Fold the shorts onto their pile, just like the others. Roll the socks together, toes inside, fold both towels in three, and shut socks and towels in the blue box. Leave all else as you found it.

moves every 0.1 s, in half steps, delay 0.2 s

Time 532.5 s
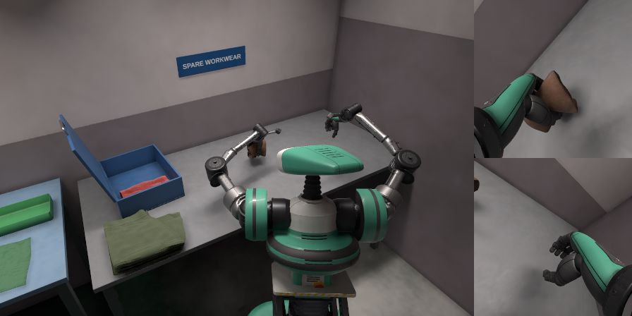C533 R615697610496599513475486596043t515518624i521576625m504576625r488576622l472578609e662683512 L518729620499600503522504403023t516477624i521438625m504439625r487445622l473444609e468695531

hold
B500501500
B500501500
B499503500
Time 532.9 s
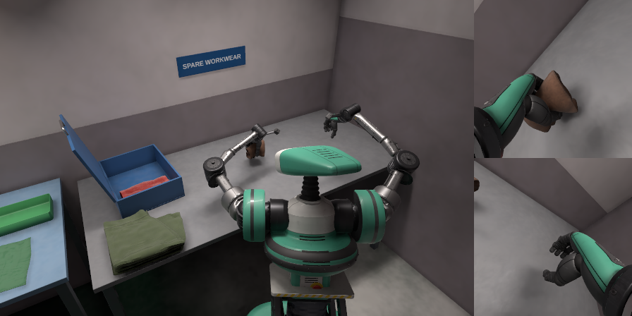C533 R613697610497599513475486596043t515518624i521576625m504576625r488576622l472578609e661683512 L517729620499600503522504403023t516477624i521438625m504439625r487445622l473444609e467695530

B498504500
B497505500
B496506500
B496507500
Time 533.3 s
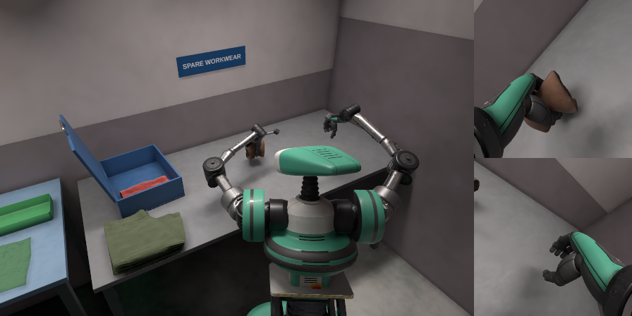C533 R612697609496599513475486596043t515518624i521576625m504576625r488576622l472578609e659683511 L515729620499600503522504403023t516477624i521438625m504439625r487445622l473444609e465695530

B495508500
B495509499
B495510499
B495510500
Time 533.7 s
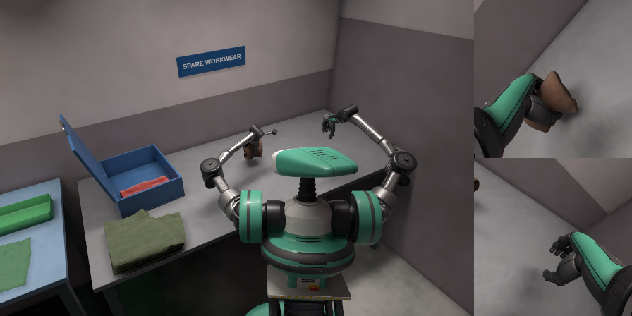C533 R609698608496599513475486596043t515518624i521576625m504576625r488576622l472578609e656683509 L513729618499600503522504403023t516477624i521438625m504439625r487445622l473444609e462695528

B495510500
B495509500
B495509499
B495508500
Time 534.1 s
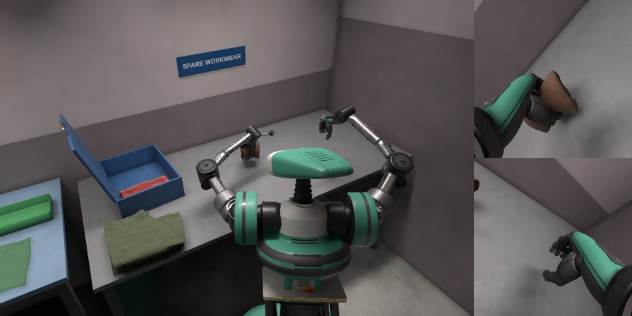C533 R605697606496599513475486596043t515518624i521576625m504576625r488576622l472578609e652683508 L509729616499600503522504402023t516477624i521438625m504439625r487445622l473444609e458695527

B496507500
B497506500
B497505500
hold
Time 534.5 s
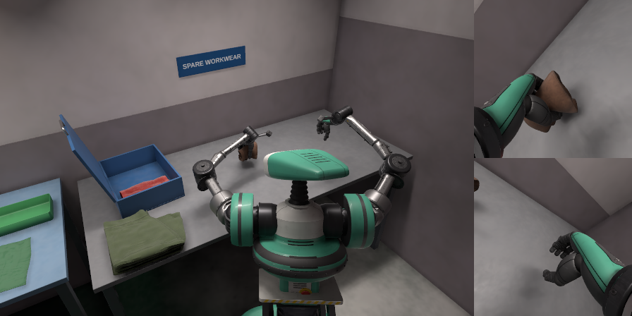C533 R602697604497599513475486596043t515518624i521576625m504576625r488576622l472578609e649683506 L506729615499600503522504402023t516477624i521438625m504439625r487445622l473444609e455695525

B499501500
B500501500
B499503500
B497505500
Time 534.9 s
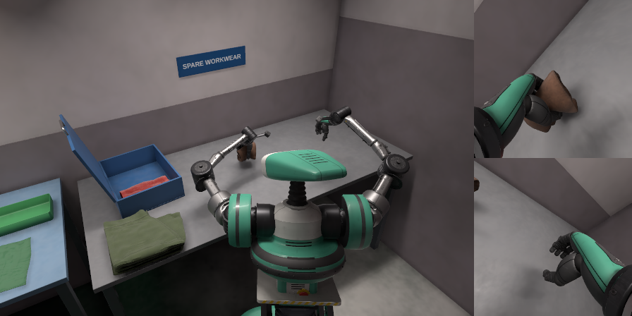C533 R601697604497599513475486596043t515518624i521576625m504576625r488576622l472578609e648683505 L505729614499600503522504402023t516477624i521438625m504439625r487445622l473444609e454695525

B496507499
B495508499
B496508500
B496507500
